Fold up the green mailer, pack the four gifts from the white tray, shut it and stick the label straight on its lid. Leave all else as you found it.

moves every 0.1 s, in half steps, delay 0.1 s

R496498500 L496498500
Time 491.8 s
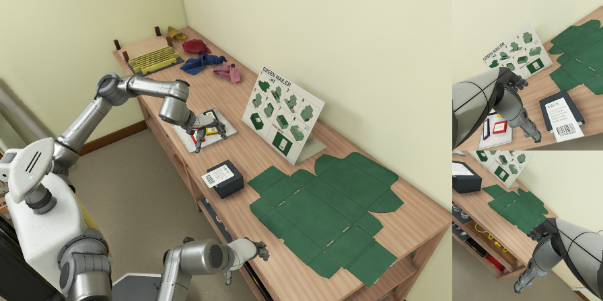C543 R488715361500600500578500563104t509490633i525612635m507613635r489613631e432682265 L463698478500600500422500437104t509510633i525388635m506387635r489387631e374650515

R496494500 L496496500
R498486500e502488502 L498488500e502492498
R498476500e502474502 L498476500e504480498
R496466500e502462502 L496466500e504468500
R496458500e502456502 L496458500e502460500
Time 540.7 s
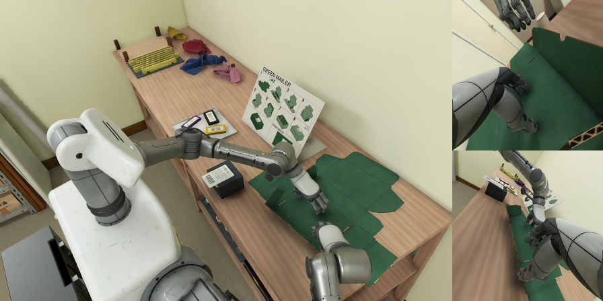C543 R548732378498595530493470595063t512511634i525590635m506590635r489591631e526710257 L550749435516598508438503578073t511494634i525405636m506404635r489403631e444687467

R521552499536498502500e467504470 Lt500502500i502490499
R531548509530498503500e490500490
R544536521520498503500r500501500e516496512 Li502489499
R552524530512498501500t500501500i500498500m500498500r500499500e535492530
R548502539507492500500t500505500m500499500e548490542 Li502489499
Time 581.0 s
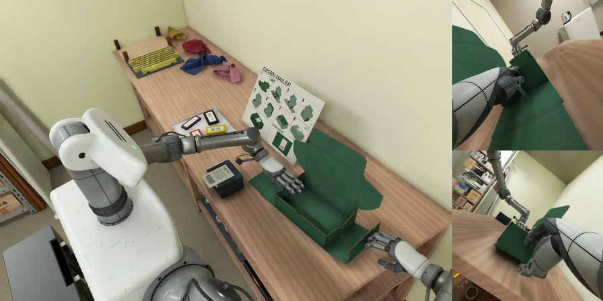C543 R588741375461573557458431560046t514520634i525581636m506582635r489582632e552697291 L525753458524591466441542569041t530397602i528344603m505334610r480344605e422693470

R480498530508500506500 Lt501495495i506507507
R476484532508500506500 Lt500498498i506506505r495509509
R473480535510500507500i500501500e493508510 Lt500500499i506507506
R472482539511500509500e492510514 Lt500499499i506506505r495509509
R470484543510500507500e491512516 Lt500500499i506507505r495509509
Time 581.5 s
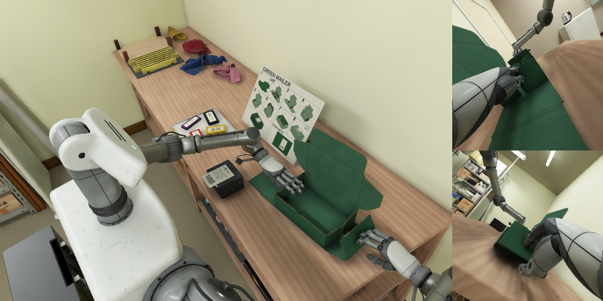C543 R583739383456564563463423552045t514520634i525581636m506582635r489582632e550700294 L525753457523591465441542569041t530397602i528344604m505334610r480345606e422693470

R468484546508500506500 Lt501498497i507504503
R466480544506500505500i500502500 Lt501498497i506504502r496509509
R467476543 Lt501498498i504504501
R470474543498500499500i500500499 Lt500500501i503504502
R471476541490500493500i500499500 Lt500500501r494509509
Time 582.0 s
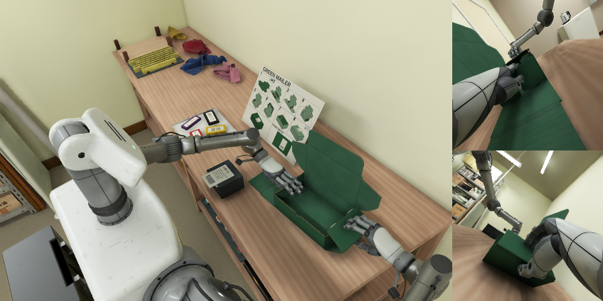C543 R574734394454559566467419548048t513518634i525583636m506582635r489582632e547704296 L525754457524591466442541570037t531393598i532347604m505334610r482345606e422693470

R474480538484500488500t500503500 Lt500501502i502501501
R476490532484500488500 Li501502503r493508509
R481496528486500489500t501504500e511488496 Lt499502502
R485502523483502487500e516484495 Li500502504r493508509
R487504520478500486500i500498500m500499500r500498500 Li500503504r493509510
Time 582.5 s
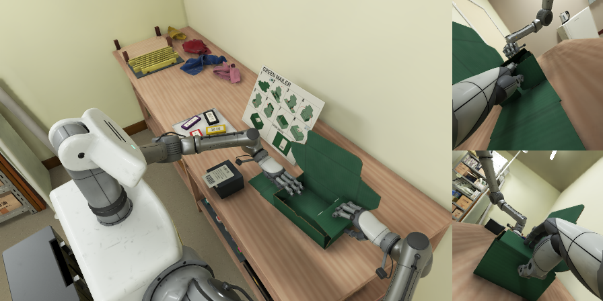C543 R569731402460572557459430559048t513517634i525582636m506582635r489582632e549701294 L525754457524591467442541570038t531394600i531346603m505334610r482342603e422693470

R487508517477500485500t501509499i500495499m500498500r500495500 Lt500501502i500503505r493509509
R488510519475500483500t501509499r500495500 L496522502i500503505r493509510
R489512517475500481500t501509499 L496520502t500501501i500504506
R491516516473500479500t501509499i500499500 L498516503t500502502i500504505r493512512
R491518516472500481500t500508499 L498512503t500501500i501503504r493511512
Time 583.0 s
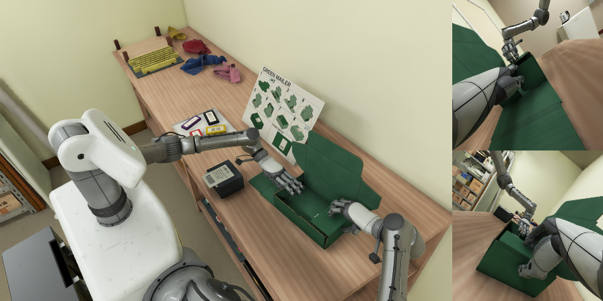C543 R567733404473588539450452572043t513519634i525577635m506580635r489577632e554695294 L525753457524591466442541570040t530396602i529346605m505334610r481342603e422693470

R493518512472500481500t500506500i500498500m500498500r500498500 L496510502t500499499
R493516510472500481500t500506500 L497506500t500499499i501501502r494509508
R492516507473500482500t500506500 L497506500r495506506
R494518505477500485500t500508499 L499506502t500498498r496505505
R496518502483500487500t500509499i500498500 Li501504504r497504504
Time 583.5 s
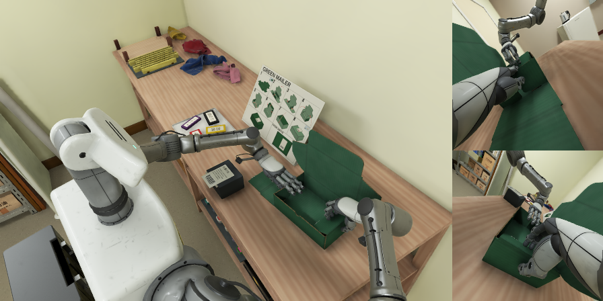C543 R566737406489598516444481581040t514521634i525576635m506578635r489575632e559689298 L524752457522592467441540570041t530397603i529345605m505334610r478347610e421692471

R499516502484498488500t501512498i499496499m500497499r500499500 L497508500t501498497i501504505r497503503
R500516500486498489500t501512498i499495499r500498500 Lt500498498r498505504
R500516500489500494500t500512498i499495499m500496499r500497500 Li501501501
R500516497491500496500t500512498i500496500 Lt501498498i501500500r499504503
R501516496494500495500t500513498i500496500m500497500 Lr500503502
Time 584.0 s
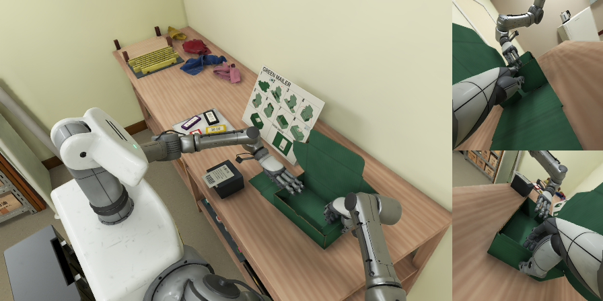C543 R567741405497600504443495582031t515526633i524571634m506575634r489573632e560687302 L524752457521592466440539570040t530396602i529346606m505334610r478348610e422692471

R501516496495500496500t500514497i500496500m500497500r500498500 Lt500500499i501500500r500502501
R501516496t499514497i500494499m500497500 Lt500500499i501501501r500501501
R502518494498500499500t499514496i500493498m500496499r500497500 Lt500499499i501501501
R502518494t499515496i499492498r500497499 Lt501498498i501500500r500500501
R503518492t499516496i499492498m500496499r500496499 Li501501500r500500501
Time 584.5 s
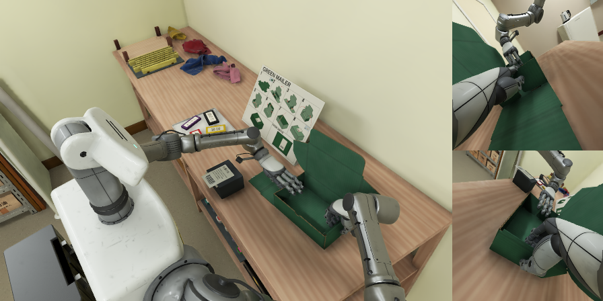C543 R568743404500600501443499582022t516531633i525568634m506571634r489570632e560687302 L524753457520592466440539570040t530395601i529344604m505334610r480347609e422692471

R504518491t499516496r500496499 Lt500499499r501500500
R504518491t498516495i499492498 Li500502501r500499499
R504518491t498516495i499491498m500497499r500497499 Li499501501
R503518492t498516495i499490497m500496499r500496499 Lt500501501i499500500
R503520492t497516495i499490497 Li499499500r500500501
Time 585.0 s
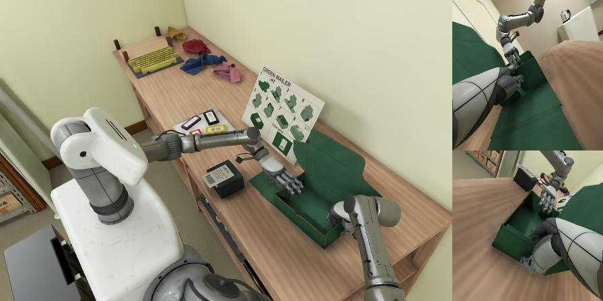C543 R569745403500600501443499582013t517537631i524565633m506567633r489567631e560688301 L524753458520592467440538570038t531394600i529346605m505334610r481344605e422692471

R502520494t497516495i499489497m500496500 Li499500500
R502520494t497517494r500497499 Li499501502
R499520494497500500500t496517494i499489497m500496499r500497499 Li500501501r500504504
Rt496519494i499489497m500496499r500497499
Rt496519493i499488496m500495499
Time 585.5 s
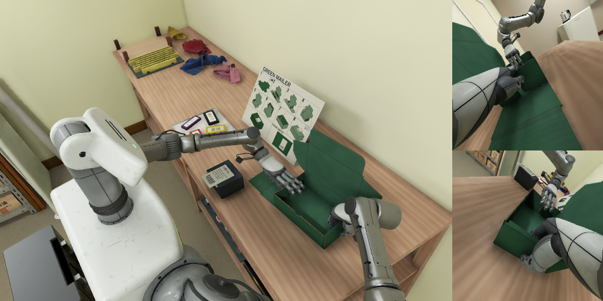C543 R569747403500600501443500582007t517540631i524562633m506564633r489564630e559688301 L524753458520592467440539570039t530395601i528345605m505334610r481342604e422692471

Rt496521492i498488496
Rt496522491i498487496m500495499r500498500 Lr499502502
Rt496523490i498487495
Rt496524490i498486495m499495498r500498500 Lr499502502
Rt495525490i498486494m499494498r500497499 L498494499i501500500r499502503
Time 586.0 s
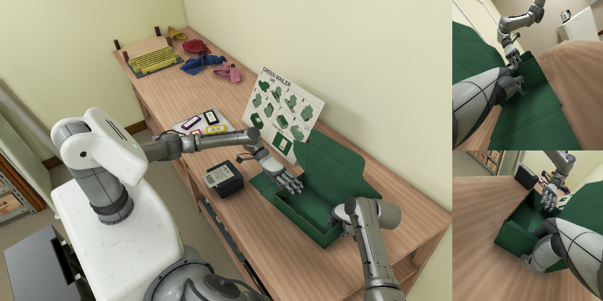C543 R569747403500600501443500582004t517541631i524560633m507562633r489563630e559688301 L524753457520592467440538570039t530395601i529345604m505334610r481344605e422692471

Rt495525490 L499470494
Rt495525489 L501450488500496500500
Rt494525489 L503440477500486497500r500499499
Rt494525489 L502442464499474494500i499500500r501498497
Rt493525489 L504442452500468493500e441486515
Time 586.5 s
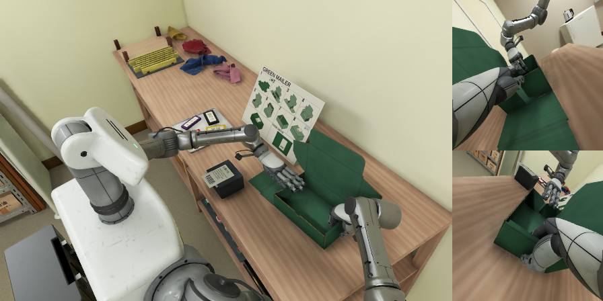C543 R569747403500600500443500582003t517541632i524560633m506561633r489562630e559688301 L525743454523592468435538566039t530395601i530345604m505334610r480346608e414689474

Rt493525489 L505444444500466490500e446482514
Rt493525489 L507444442499466489500r500499499e454490508
Rt492525489 L505446441499466489500e460514490
Rt492525489m500494497 L505448441499468489500e470550467
Rt491525489 L506454449499474489500
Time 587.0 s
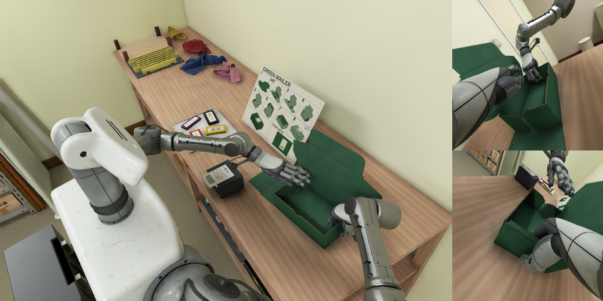C543 R569747403500600500443500582003t517541632i524560633m506561633r489562630e559688301 L527729441537590478421544544040t530395601i529345604m505334610r481343605e402690473

Rt491525489 L505470471500482493500
Rt491525489 L503486487
Rt491525489
Rt491525489 L500500500498498499500
Rt491525489
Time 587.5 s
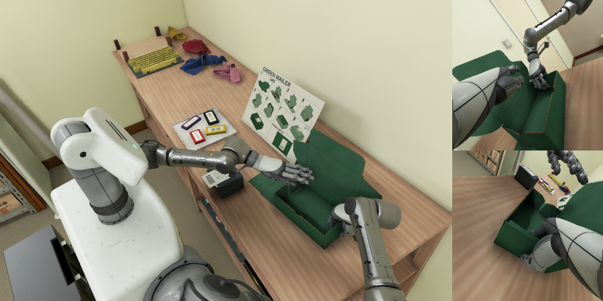C543 R569747403500600501443500582003t517541632i524560633m506561633r489562630e559688301 L528723435543588482419547535040t530395601i529345604m505334610r481343605e400698468

Rt491525489 L500500500500500500500
Rt491525489 Li500502503m500501500
Rt491525489r500498500 Lt499505502i494519518m499517514r500505506
Rt491525489 Lt497519502i490553532m499565525r502537523
Rt491525489 Lt494538495i491586529m500606498r505590514
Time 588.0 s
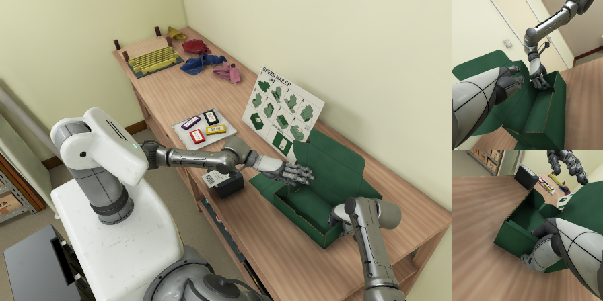C543 R569747403500600501443500582003t517541632i524560633m506561633r489562630e559688301 L528723435543588482419547534031t530397601i525355615m505344619r481346608e400698468

Rt491525489r500497499 Lt493551488i496584512m502596459r508605470
Rt491525489i498487495 Lt495537485i500552500m503554450r507573447
Rt491525489 Li501524497
Rt491525489 Lt500505493i500504499r501503484
Rt491525489 Lt500503497i500504499m500501494r500501493
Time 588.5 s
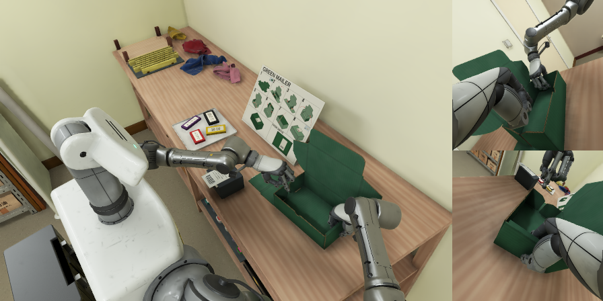C543 R569747403500600501443500582003t517541632i524560634m506561633r489562630e559688301 L528723436543588482419547534000t523449590i518443636m506453585r490457577e400698468

Rt491525489i499487494 L509500484500496500500t500503498i500504499r500500495
Rt491525489 L530500450501486498500t500502498i500504499
Rt491525489 L552500419500476497500i500502499
R499514494t491525489i498488495 L560498405500470497500t500500499
Rt491525489 L561496403500470497500
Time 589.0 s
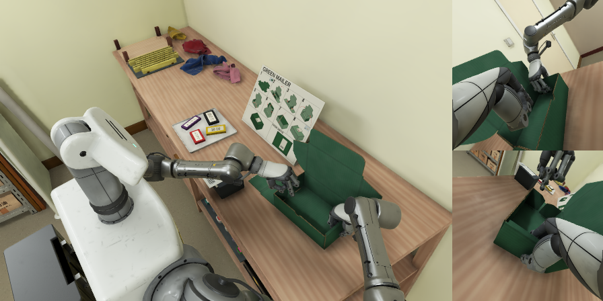C543 R569747403500600500443500582003t517540632i525559633m506561633r489562630e559688301 L536724425546588486416548525000t522453587i519448634m506453580r490457571e410715449

Rt491525489 L560496405501470496500i500501500
Rt491525489 L561498408501470496500i500502500e573554352
Rt491525489i497488495 L557500413501470498500i500501500e568530385
Rt491525489 L551502423501474498500i500499500e561508431
Rt491525489 L540510445501484498500e545496474
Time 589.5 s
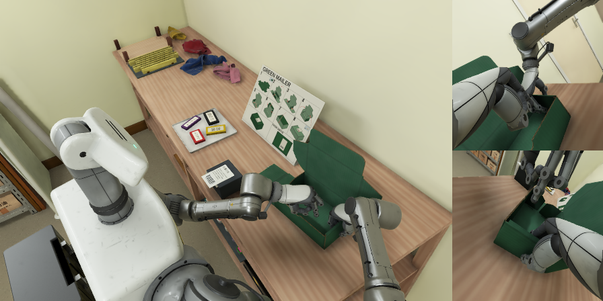C543 R569747403500600501443499582003t517541632i525560634m506561633r489562630e559688301 L551723402549587499413549502000t522452587i519449634m506453580r490457571e428727418

Rt491525489i498487495 L528516466e528492499
Rt491525489 L517520485500498497500i500498501e514494511
Rt491525489 L508520493i500498501e505496514
Rt491525489 L502522497e499496514
Rt491525489 L500522500e497496510
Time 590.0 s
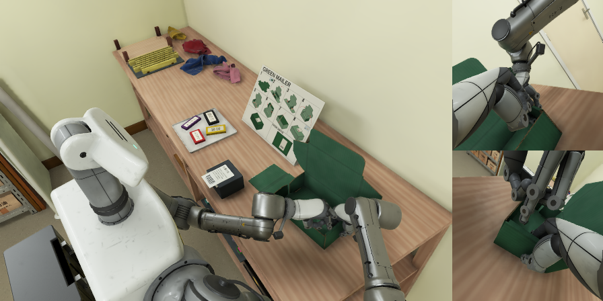C543 R569747403500600501443500582003t517541632i525560634m506561633r489562630e559688301 L557728395550586502414550498000t522453587i519449634m506453580r490457571e431726420

Rt491525489 L497522500e494500505
Rt491525489 L494520501e493504500
Rt491525489 L493524502i500501500e491506496
Rt491525489 L494530505i500503499e489506494
Rt491525489 L495536506e489504494
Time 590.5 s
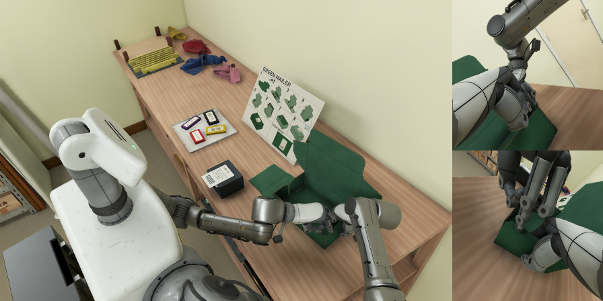C543 R569747403500600501443500582003t517541632i525560634m506561633r489562630e559688301 L557731394552586501414552498000t522452587i518443636m506453580r490457571e429726420

Rt491525489 L496538509e489504494
Rt491525489 Li501511497e492504497
Rt490524490i498485494 Li501511496
Rt490523489i498484493
Rt490523489
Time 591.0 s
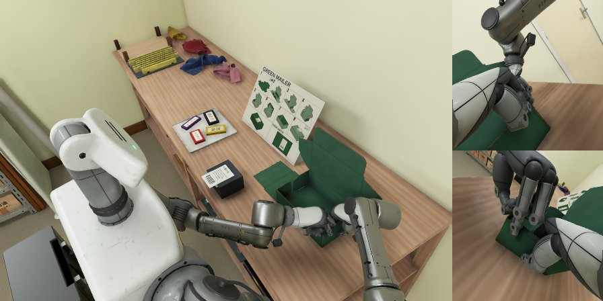C543 R569747403500600501443499582003t517542631i525562634m506561633r489561630e559688301 L556735394551586501414551498000t522452587i518444636m506453580r490457571e428727419

Rt490523490i497485494 Li502513495
Rt490523490 Li501511496
Rt490523490 L496498509
Rt490523490i497484493 L496482509i502512496
Rt490523490 L497464508
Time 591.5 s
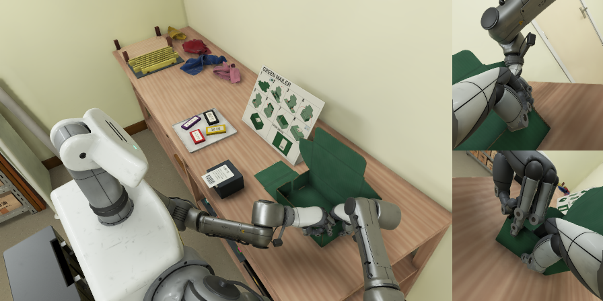C543 R569747403500600501443499582003t517542631i525562634m506562633r489561630e559688301 L556734395550586501414550498000t522453587i518447635m506453580r490457571e429727419

Rt490523490 L495452506i501508497e519482537
Rt490522490i498482493r500499500 L494450505500500500500i501507497e522476550
Rt490522490 L498454503i500501499e524476544
Rt490523490 L500462500i499497501e523478533
Rt490523490i498483493r501498500 L501478498i499495502e514486521
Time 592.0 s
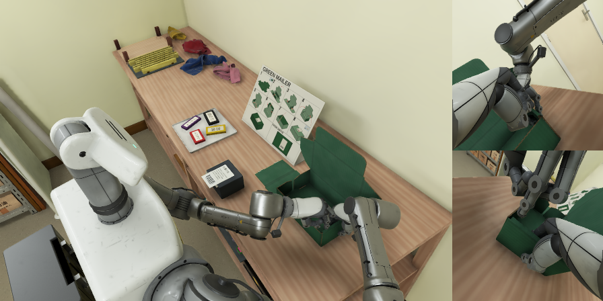C543 R569747403500600501443499582003t517542631i525562635m506562633r489561630e559688301 L556723396550586501414550498000t522452587i520455632m506453580r490457571e433722428

Rt490523490
Rt490523490 L498500499i500497501
Rt490523490i496484493r500498499 Li500498501
Rt490523490
Rt490523490 Li499498501
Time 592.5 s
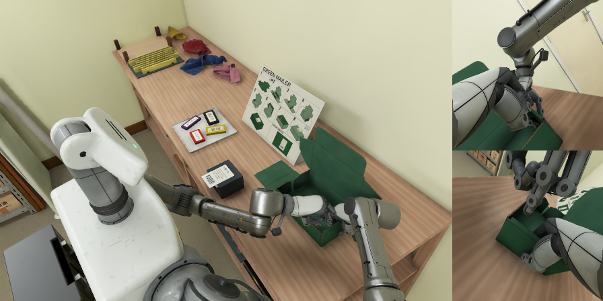C543 R569747403500600501443499582003t517542631i525562634m506562633r489561631e559688301 L556722395550586501414550498000t522452587i519449634m506453580r490457571e434721429

Rt490523490i498483493 L499498502
Rt490523490i498482492
Rt490523490
Rt490523490i497483493
Rt490523490
Rt490523490 L499500502
Rt490523490 L496504509500508500500
Rt491523490 L491510521500516500500
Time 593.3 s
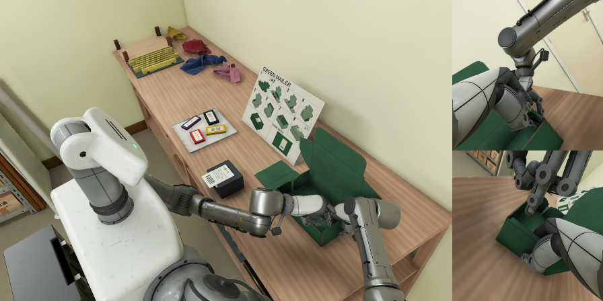C543 R569747403500600501443499582003t517542631i526562634m506562633r489561631e559688301 L556722396550586501414550498000t522452587i518448635m506453580r490457571e433721431

Rt491523490 L494514521500514500500
Rt491523490 L500516513500508500500
Rt491523490 L504518501
Rt491523490 L504520498
Rt491523490 L502520497
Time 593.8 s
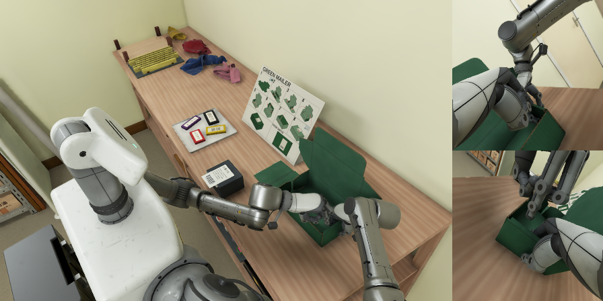C543 R569747403500600501443499582003t517542631i526562634m506562633r489561631e559688301 L556727399550586497414550506000t522452587i518448635m506453580r490457571e431719436

Rt491523490 L500520497
Rt491523490 L498518499
Rt491523490 L496518499
Rt491523490 L494522501
Rt491523490 L496530502i500502499
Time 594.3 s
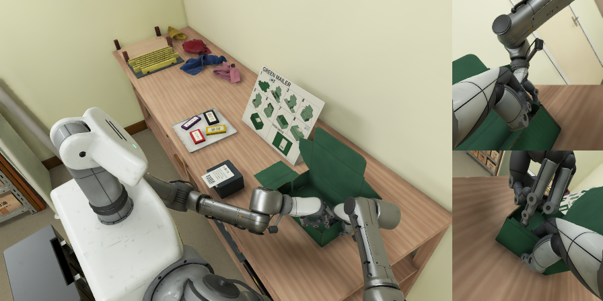C543 R569747403500600501443499582003t517542631i526562634m506562633r489561631e559688301 L555730399551586497414551506000t522452587i518446635m506453580r490457571e429721434

Rt491523490i496483492 L499536502
Rt491523490 L499542502
Rt491523490 L500542503i501509497
Rt491523490 Li502512496
Rt491522490i497482492 L506538505i502514496
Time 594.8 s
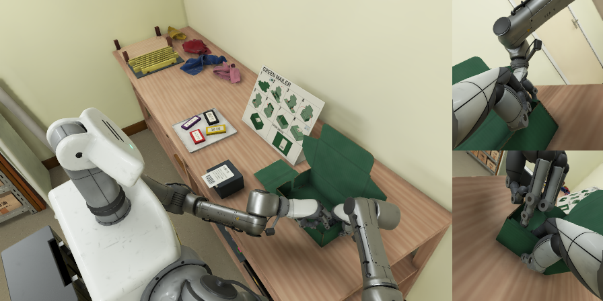C543 R569747403500600501443500582003t517542631i525562634m506562634r489561631e559688302 L554731398553585496416553506000t522452587i517439637m506453580r490457571e427722432

Rt491522490 Li503515495
Rt491522490
Rt491522490 Li503515495
Rt491523490 L505536504i502516495
Rt491523490 L505518504i502518494
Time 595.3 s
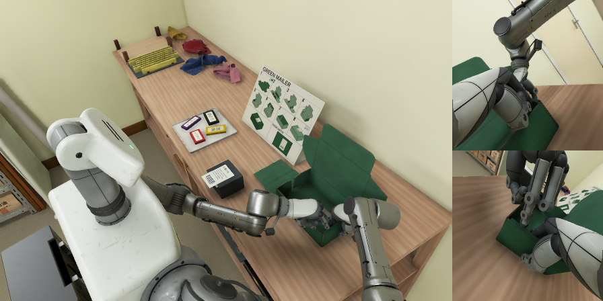C543 R569747403500600501443500582004t517542631i526562634m506562634r489561631e559688302 L554731398553584496416554506000t522452587i518440637m506453580r490457571e427722432

Rt491523490 L505494506i502518494
Rt491522490 L499466512
Rt491522490 L483442519i502513495e510470550
Rt491522490 L480430530502510501500i500501500e506452578
R502510494t491522490 L484440541499522502500i499494502e505432599
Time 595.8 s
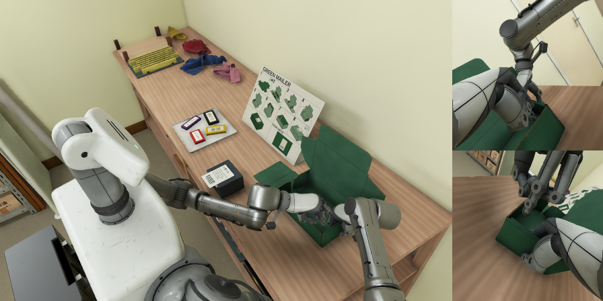C543 R569747403500600501443499582003t517542631i527562634m506562633r489561631e559689301 L553723402550586497414551506000t522453587i520455632m506453580r490457571e429716442

R514508485500496500500t491523490 L499452547499532502500i499494502e506410613
R531508476500494500500t491523490 L511462549500536500500
R543508467497492500500t491523490 L510476536500526500500i500498501
R546506467497492500500t491523490 L505488516
R544506466498492499500t491523490 Li500498501
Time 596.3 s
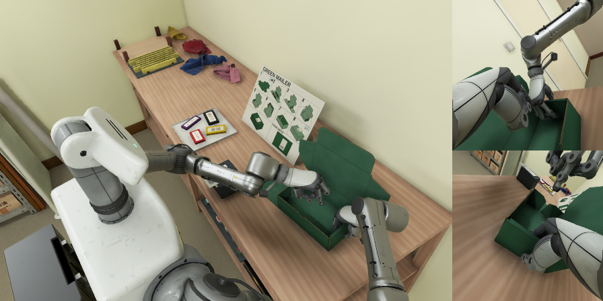C543 R575747399500600501439500580003t517542631i527561634m506562634r490562631e561686300 L553714412548587485418550527000t522453587i519450634m506453580r490457571e430698463

R545504464500492500500t491523490
R544504466499492502500t491523490
R544504468497492500500t491523490
R543502470498492499500t491523490
R542502469500492500500t491523490
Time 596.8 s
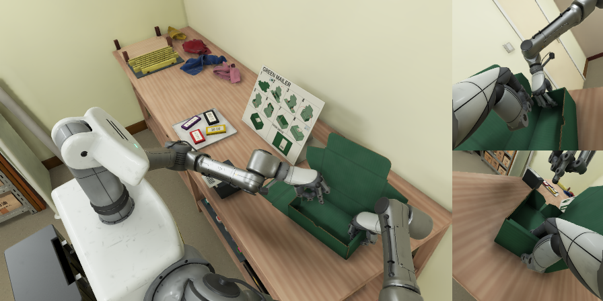C543 R586747392500600500434500575004t517542631i527561634m506562634r490562631e562683301 L553714412548587485418550527000t522453587i519449634m506453580r490457571e431698464

R528502476t491523490
R513502487t491523490
Rt491523490
Rt491523490
Rt491523490
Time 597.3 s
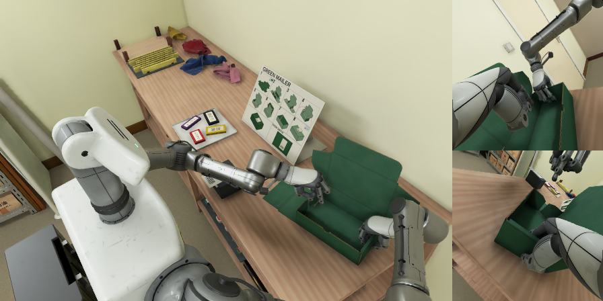C543 R591747388500600501432499573004t517542632i527561634m506562634r490562631e563682301 L553714412548587485418550527000t522453587i519449634m506453580r490457571e431698463

Rt491523490
R500502497498502499500t491523490e504494505
R500502497498508499500t491523490
R500500497500514500500t491523490
R501502498500516500500t491523490
R501502498500516500500t491524490
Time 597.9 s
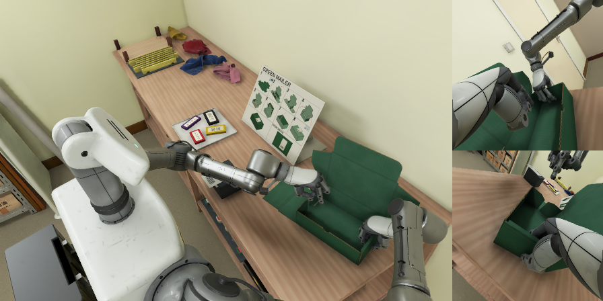C543 R591747389500600501436500577004t517541632i527560634m506562634r490563631e563681299 L553714412548587485418550527000t522453587i519449634m506453580r490457571e431698464

R498502499500516500500t491524490r500495498
R498502499499514502500t491524490
Rt491524489
R500502497500504500500t491524489i496486493
Rt491524489
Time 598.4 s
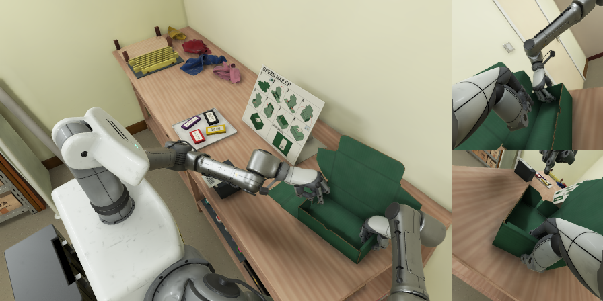C543 R591747389500600500444500583004t517541632i527559634m506562634r490564631e563682297 L553714412548587485418550527000t522453587i519449634m506453580r490457571e431698464

Rt491524490
Rt491524490i496485493
Rt491524490
Rt491524490
Rt491524489
Rt491524489 L496498495503498512500
Rt493521491i496487494m500495497r500496499 L497496488508494526500
R500500497t496509497i498495498m500498499r500498499 L497496488507494523500
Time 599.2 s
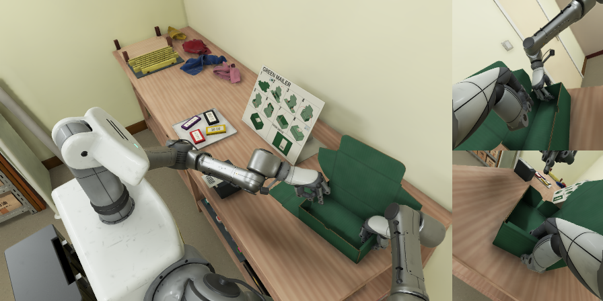C543 R591747389501600500445500583004t517541632i526560634m507562634r490564631e563682296 L553714411540591488413542526000t522453587i519449634m506453580r490457571e435694465

Rt500499500i501500500m500501500r500501500
R498498499i501500500
R498494499
R498490499
R498486499t500499500i500501500m500501500r500502500
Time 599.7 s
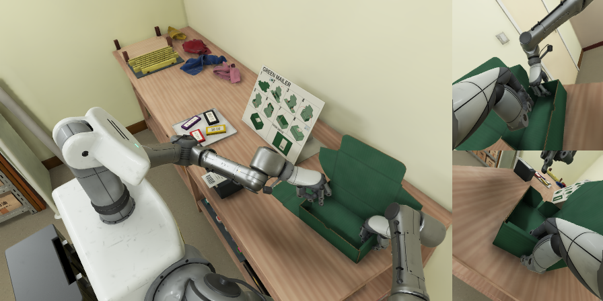C543 R592746389500600500445500583008t517538632i526561634m507564634r490565631e563682296 L553714410536593490411538525000t522453587i519449634m506453580r490457571e437693465

R498476499t499495500i501506500m500505500r500505500
R498462499t499496501i500506500m500503501r500503500
R497444500t499494501i500508500m500505501r500505500
R497434500i499504501r499503500
R497428500t499493501i499506501m500507501r499506500
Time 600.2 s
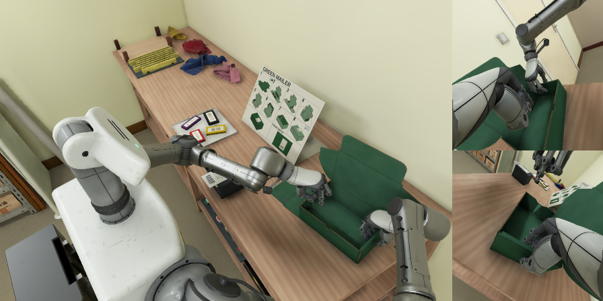C543 R592735389501600500445500584021t516532633i526570635m507569635r490571631e565677294 L553714410536593489411538526000t522453587i519449634m506453580r490457571e437693465

R496432499t498491501i499508501m500509501r499508500
R498450499t499492501i499508500m500509500r500508500
R498472499
hold
R497496500t500499500i500501500
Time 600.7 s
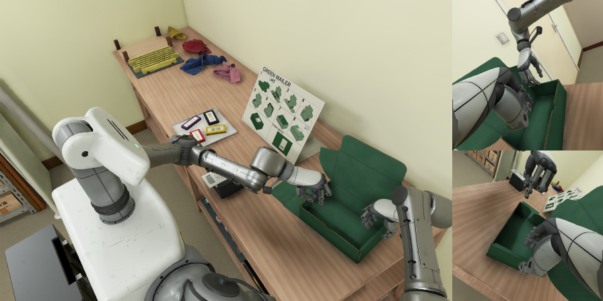C543 R592725388500600500445500583039t514523634i525578635m507579635r489580631e567673292 L553714410536593490411538526000t522453587i519449634m506453580r490457571e437693465

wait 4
R496496499
R493494500 L496496499
hold
hold
hold
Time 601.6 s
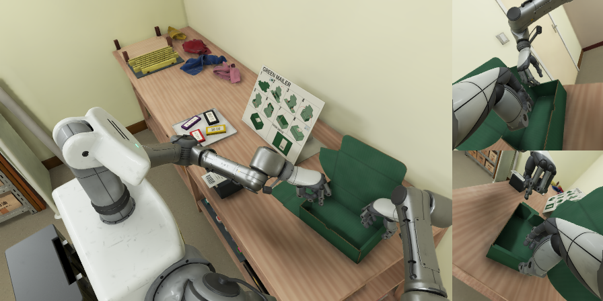C543 R591724388500600500445500583040t514523634i525579635m507579635r489580631e567673292 L552714410536593490411538526000t522453587i519449634m506453580r490457571e437693465

Li499498500
Lt499499509i499490503m500500505r500500501
Lt496507529i499470505m499497521r499502514
Lt491531546i503451504m499474545r498489542
Lt488555537i503451499m500449548r498458557
Lt490550518i506464496m501440532r498431544
Lt495528502i505481496m501457511r501448520
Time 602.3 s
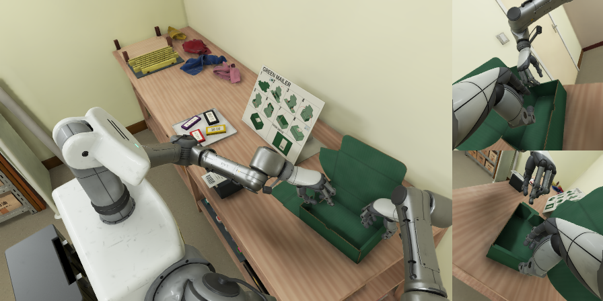C543 R591724388500600500445500583040t514523634i525579635m507579635r489580631e567673292 L552714410536593490411538526064t512490635i521400638m505420631r487435624e437693465

Lt498511498i503492498m501479501r502472502
Lr501488498
L498500503502502501500t500501500i500501500m500500499r500494499
L495502519507514508500t500499500i500502500m500502500
L495502536509526514500i500501500m500501500r500501500
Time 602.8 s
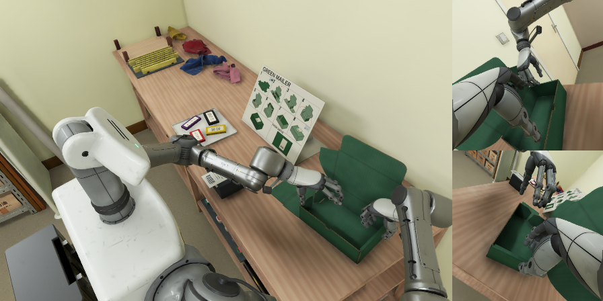C543 R591724388500600500445500583040t514523634i525579635m507579635r489580631e567673292 L552714410535593490411536527104t509509633i525390635m507389635r489389632e437689468

L494500548511530519500t501496501i500502500m500503501r500502500
L494500551510532520500t500494501i500504501r500505500
L492500550510532520500t500501500i500502500m500501500r500500499
L492500550511532521500t500499500i500504500m500503500r500502500
L492502550513532520500m500504500r500504500
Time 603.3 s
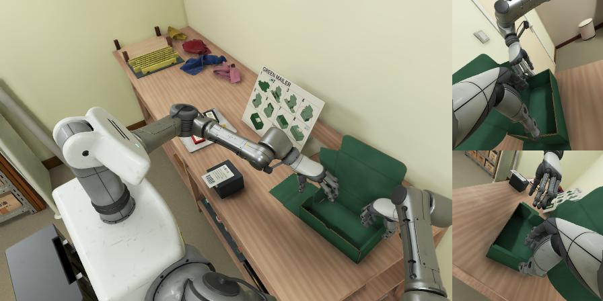C543 R591725389500600500445500583040t514523634i525579635m507579635r489580631e567673292 L551716423517598492418518554097t509506634i525393636m507392636r489392631e444659480

L488502549511530519500t500498500i500504500
L480504550506524512500t501497500i500504500m500504500r500505500
R494498505t500498500i500502500m500501500r500502500 L469508554501516506500t501495500i500504500m500504500r500505500
R474496533500498500500t499495500i500505500m500505500r500505500 L457514560496508499500t501493500i500504500m500504500
R455494562498494499500t500498500i500502500m500501500r500501500 L449518564494502495500t501492500i500504500m500504500r500505500
